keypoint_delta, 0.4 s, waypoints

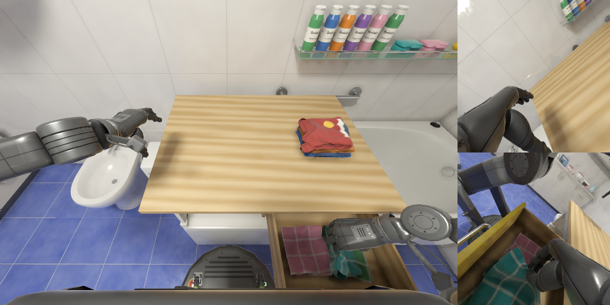R 326 570 83, 8 100 0, -100 8 -1, 0, tips 16 37 124, 21 52 126, 4 51 125, -12 47 122, -28 49 110. L -236 377 352, 5 95 30, -16 31 -94, 96, tips 15 13 123, 21 -106 124, 4 -106 126, -12 -107 122, -28 -103 103. Base. Head 0 50. Camera 1365, 0 79 61, 100 0 0

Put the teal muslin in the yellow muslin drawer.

R441547499518497500518500500t501510497i500492498m500497499r500500500l500501500 L500500500t500500500i500500500m500500500r500500500l500499500 B500500500
